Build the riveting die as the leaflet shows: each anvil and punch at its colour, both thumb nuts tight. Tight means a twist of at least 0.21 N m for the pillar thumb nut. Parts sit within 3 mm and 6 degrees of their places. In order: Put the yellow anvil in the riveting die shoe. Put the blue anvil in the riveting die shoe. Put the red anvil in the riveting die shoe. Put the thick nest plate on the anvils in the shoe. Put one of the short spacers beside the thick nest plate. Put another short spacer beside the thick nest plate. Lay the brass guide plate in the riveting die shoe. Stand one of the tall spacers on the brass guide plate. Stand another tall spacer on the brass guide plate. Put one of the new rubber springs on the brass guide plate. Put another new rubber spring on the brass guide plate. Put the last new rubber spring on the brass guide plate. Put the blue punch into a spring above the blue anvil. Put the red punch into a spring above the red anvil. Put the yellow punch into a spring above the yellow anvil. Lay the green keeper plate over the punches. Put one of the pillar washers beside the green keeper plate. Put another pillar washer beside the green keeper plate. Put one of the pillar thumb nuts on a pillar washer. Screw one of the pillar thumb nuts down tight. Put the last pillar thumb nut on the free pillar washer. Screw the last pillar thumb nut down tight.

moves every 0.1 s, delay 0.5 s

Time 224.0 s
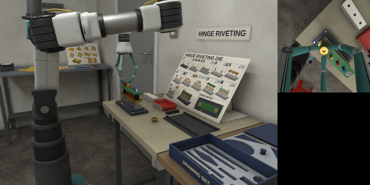C516 R477557512500600500576500435033t500477699i520511699m480511700e519483434

R499499500500432500500
R499500501500433499500
R499500501500433499500
R498501501500444500500
R498502500500465500500
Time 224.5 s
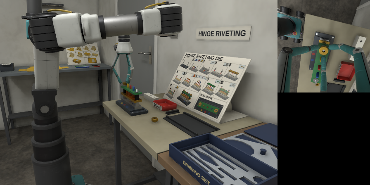C516 R478557512500600500597500526033t500477699i520511699m480511700e519486434

R499503500t500505500i496498500m505498500
R499503500
R499502500500510500500t500505500i496498500m505498500e500498498
R499501501500531500500t500499500i496498500m500499500
R499500501500551500500t500499500i496498500
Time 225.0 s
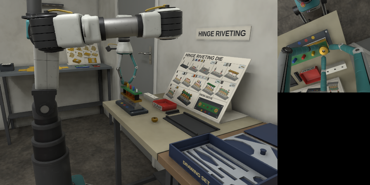C516 R478557512500600500536500593033t500477699i520511699m480511700e519489434

R499499501500562500500t500505499i494497498m507496498
R499499500500566500500t500514496i484492494m517490494
R499499500500567500500t500521492i475487488m526484488e500494497
R498499500500567500500t500517494i480489491m520486491
R498499500500567500500t500515495i480489492m518485492
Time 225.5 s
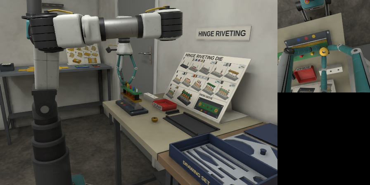C516 R478558512500600500534500594025t500481700i516509700m484510700e519489434

R498499500500567500500t500515495
R498499500500568500500t500516495i479489492m518484492
R498498500500568500500i478488491m519483491e500492496
R498498500500568500500t500518494i477487490m520482490
R498498500501567500500t500520493i474486489m523480489
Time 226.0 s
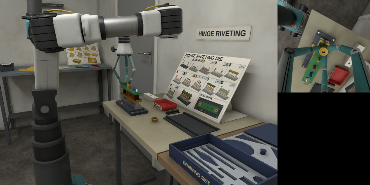C516 R478559512500600500598500521021t500483699i515508699m487511699e519486434

R498499501501567500500i473486488m523480488
R498498501500567500500t500522492i472484487m525479487
R498498501500568500500e499492499
R498498501500568500500
R498498501500568500500
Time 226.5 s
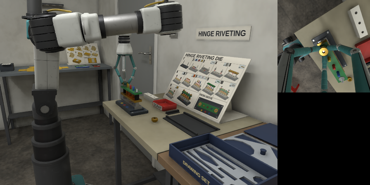C516 R478559512500600500572500431020t500483699i515508699m487510699e519484434

R499498501500567500500
R499498501500567500500e499491497
R499498501500567500500
R499498501501568500500
R499498501500568500500m524478487
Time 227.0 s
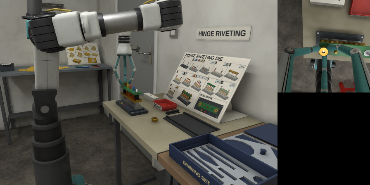C516 R478559512500600500493500400020t500483699i515508699m487510699e518481434

R499498501500568500500e498489498
R499498501500567500500
R499498500500567500500
R499498500500567500500
R499498500500568500500
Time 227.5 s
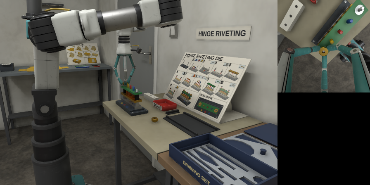C516 R478559512500600500410500457020t500483699i515508699m487510699e518477433

R499498500500556500500t500511496i486492494m513488494
R499497500500536500500t500499500i500499500m501500500
R499496500i501500500m499500500
R499493500t500499500i501501500m499500500
R499493500t500498500i501501500m498500500
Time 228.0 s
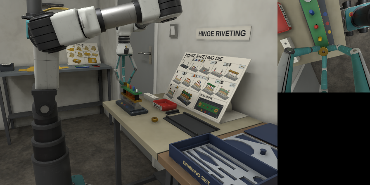C516 R478559512500600500413500550020t500483699i514508699m487510699e517472434

Rt500498500i502501500
Rt500497500i502501500m498501499
Rt500499500
Ri501501500m498501500
Rt500499500i501501500m498500500
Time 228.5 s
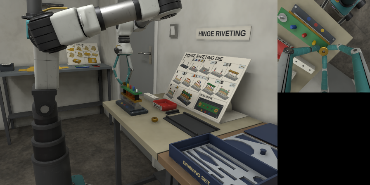C516 R478557512500600500441500581025t500481699i517509699m485512700e516470433

R498499501500496500500i501501500m498499500
R498499501500478500500i501501500m498499500e501503499
R498499501500458500500
R499499500500443499500
R499499500500436499500t500499501
R499499500500433499500
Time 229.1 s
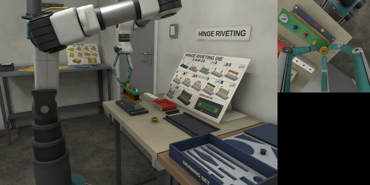C516 R478557512500600500441500581031t500478699i519510699m481512699e516470433

R498499501500433500500
R499499501500433500500e502509499
R499500500500433500500
R499499500500432499500
R498499500500432499500
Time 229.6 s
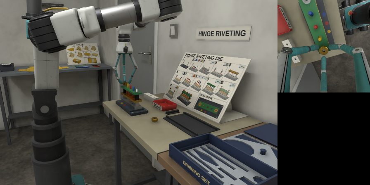C516 R478557512500600500404500527033t500476700i520511700m480512699e517473433

R498499500500432499500
R498499501500433499500
R499499501500433499500
R499500501500433500500e501507499
R499499501500432500500
